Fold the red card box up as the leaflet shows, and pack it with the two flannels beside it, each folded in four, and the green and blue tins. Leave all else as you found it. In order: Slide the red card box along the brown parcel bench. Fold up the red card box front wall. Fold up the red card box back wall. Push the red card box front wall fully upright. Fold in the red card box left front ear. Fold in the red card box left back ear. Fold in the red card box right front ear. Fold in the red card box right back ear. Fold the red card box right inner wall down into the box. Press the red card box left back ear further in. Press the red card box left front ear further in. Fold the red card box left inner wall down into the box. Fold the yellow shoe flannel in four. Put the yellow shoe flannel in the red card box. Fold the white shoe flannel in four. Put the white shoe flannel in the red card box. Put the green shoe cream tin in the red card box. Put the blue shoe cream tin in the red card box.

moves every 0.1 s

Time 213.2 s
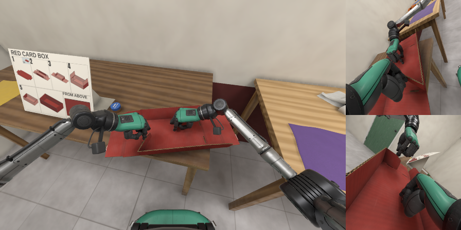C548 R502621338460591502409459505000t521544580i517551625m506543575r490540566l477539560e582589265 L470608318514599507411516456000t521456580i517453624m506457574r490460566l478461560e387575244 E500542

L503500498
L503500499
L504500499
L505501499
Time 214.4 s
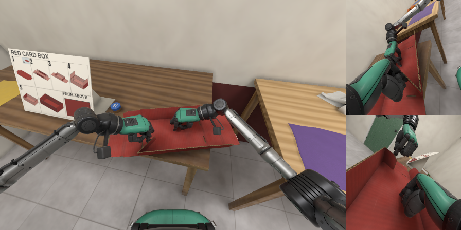C548 R502621338460591502409459505000t521544580i517551625m506543575r490540566l477539560e582589265 L474608316514599507411516457000t521456580i517453624m506457574r490460566l478461560e388577244 E500542

hold
L491499506
L482498510
L475497509
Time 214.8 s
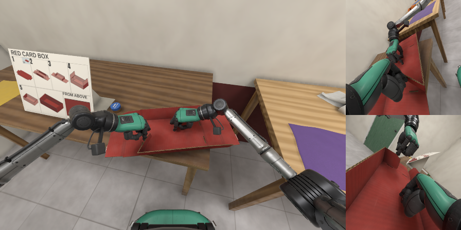C548 R502621338460591502409459505000t521544580i517551625m506543575r490540566l477539560e582589265 L470607318514599507411516456000t521456580i517452624m506457574r490460566l478461560e386575244 E500542

L471496505
L470491504500499500500
L472486505500497500500
L476484515499494500500
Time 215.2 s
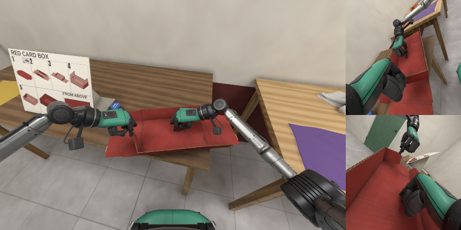C548 R502621338460591502409459505000t521544580i517551625m506543575r490540566l477539560e582589265 L458603319514599508412516455000t521456580i517452624m506457574r490460566l478461560e380567240 E500542

L480485526499491500500
L483490533500488500500
L485495536500486500500
L488498537500486500500
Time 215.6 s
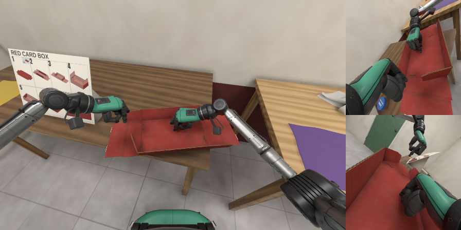C548 R502621338460591502409459505000t521544580i517551625m506543575r490540566l477539560e582589265 L449599334513599510423516438000t521456580i517452624m506457574r490460566l478461560e381568244 E500542

L489499538500486501500
Ri500502500 L491501536500486501500
L493502533500487500500
L495504530501488500500
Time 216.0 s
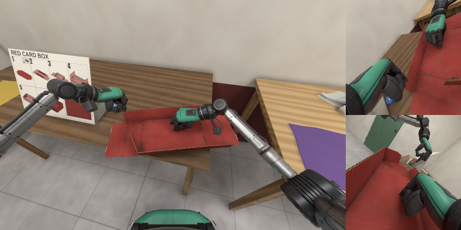C548 R502621338460591502409459505000t521544580i517551625m506543575r490540566l477539560e582589265 L446599347511599511435515426000t521456580i517452624m506457574r490460566l478461560e387571252 E500542

L495505528501489501500
L496505525500490501500
L497505521500492500500
L499504512500495500500
